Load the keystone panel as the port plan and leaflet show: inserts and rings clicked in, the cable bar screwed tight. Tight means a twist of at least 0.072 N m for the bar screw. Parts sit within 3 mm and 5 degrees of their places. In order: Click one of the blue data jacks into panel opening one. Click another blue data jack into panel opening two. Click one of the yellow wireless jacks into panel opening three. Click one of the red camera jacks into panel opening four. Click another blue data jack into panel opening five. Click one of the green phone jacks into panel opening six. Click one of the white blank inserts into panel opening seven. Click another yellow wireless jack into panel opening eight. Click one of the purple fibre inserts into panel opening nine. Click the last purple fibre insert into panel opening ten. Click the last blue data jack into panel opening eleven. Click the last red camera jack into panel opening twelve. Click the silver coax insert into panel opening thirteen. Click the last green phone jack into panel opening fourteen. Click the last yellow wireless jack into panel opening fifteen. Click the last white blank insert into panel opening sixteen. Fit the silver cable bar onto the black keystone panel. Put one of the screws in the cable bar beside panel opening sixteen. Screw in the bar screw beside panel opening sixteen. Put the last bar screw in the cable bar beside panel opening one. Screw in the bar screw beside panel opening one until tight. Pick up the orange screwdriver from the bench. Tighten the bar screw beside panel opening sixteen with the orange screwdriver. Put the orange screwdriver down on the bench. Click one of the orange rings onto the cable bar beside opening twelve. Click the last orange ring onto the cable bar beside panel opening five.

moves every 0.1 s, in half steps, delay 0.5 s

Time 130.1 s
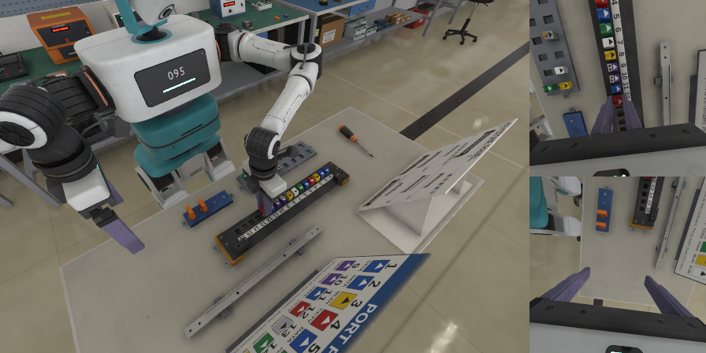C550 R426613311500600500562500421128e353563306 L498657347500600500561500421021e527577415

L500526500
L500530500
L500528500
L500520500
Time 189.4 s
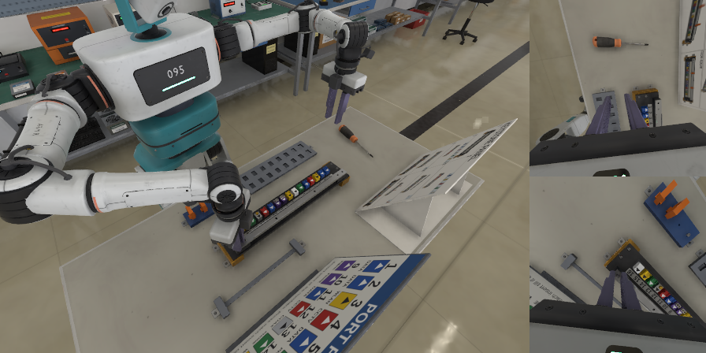C550 R480655318500600500526500596011e408574304 L558630423500600500562500421032e536572494

R500500500500612500500
R500500500500614500500
R500500500500614500500
R500500500500616500500e501492501
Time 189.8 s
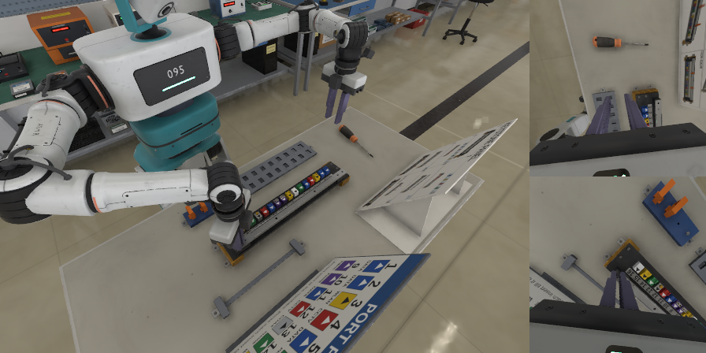C550 R480655318500600500533500594008e407574304 L558630423500600500562500421032e536572494

R500500500500616500500
R501500501500616500500
R501500501500616500500e503486503
R501500501501616499500
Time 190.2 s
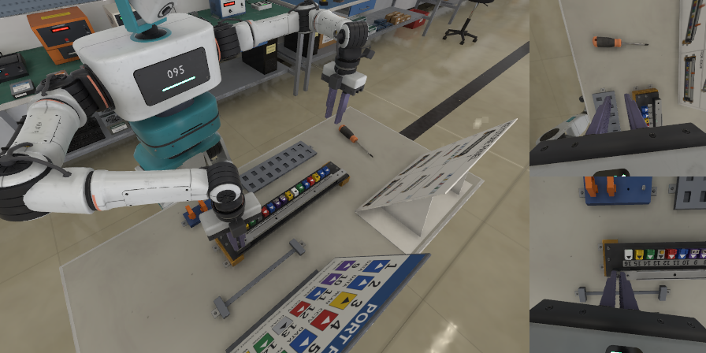C550 R480655318500600500592500538008e408572305 L558630423500600500562500421032e536572494

R501500501501616499500
R501500501500616500500
R501500501500616500500
R503500500500616500500
